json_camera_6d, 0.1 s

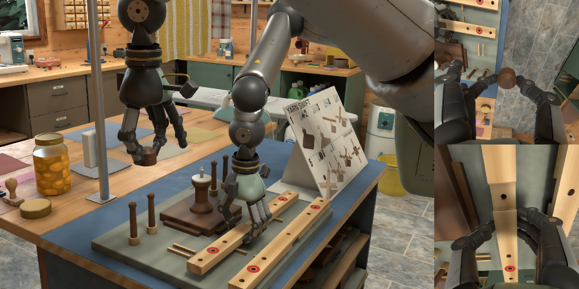R 57 193 1007, -2 95 31, 83 19 -52, 30, tips 0 -25 144, 23 23 147, 0 23 146, -23 23 147. L -122 11 773, -2 95 31, -48 27 -84, 27, tips 0 24 145, 23 -79 145, 0 -21 146, -23 -79 145. Base. Camera 548, 2 -95 -31
{"right": {"position": [0.057, 0.193, 1.007], "rotation": [0.551, -0.249, 0.797, 0.834, 0.190, -0.518], "gripper": 0.030, "thumb": [0.000, -0.025, 0.144], "index": [0.023, 0.023, 0.147], "middle": [0.000, 0.023, 0.146], "ring": [-0.023, 0.023, 0.147]}, "left": {"position": [-0.122, 0.011, 0.773], "rotation": [0.878, 0.163, -0.450, -0.478, 0.270, -0.836], "gripper": 0.027, "thumb": [0.000, 0.024, 0.145], "index": [0.023, -0.079, 0.145], "middle": [0.000, -0.021, 0.146], "ring": [-0.023, -0.079, 0.145]}, "base": [0.000, 0.000, 0.000]}

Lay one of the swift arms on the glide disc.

{"right": {"position": [0.058, 0.169, 0.998], "rotation": [0.550, -0.250, 0.797, 0.835, 0.191, -0.517], "gripper": 0.016, "thumb": [0.000, -0.002, 0.136], "index": [0.023, 0.009, 0.143], "middle": [0.000, 0.011, 0.143], "ring": [-0.023, 0.010, 0.143]}, "left": {"position": [-0.121, 0.010, 0.772], "rotation": [0.878, 0.164, -0.449, -0.478, 0.269, -0.836], "gripper": 0.013, "thumb": [0.000, 0.008, 0.139], "index": [0.023, -0.079, 0.145], "middle": [0.000, 0.002, 0.137], "ring": [-0.023, -0.079, 0.145]}, "base": [0.000, 0.000, 0.000]}
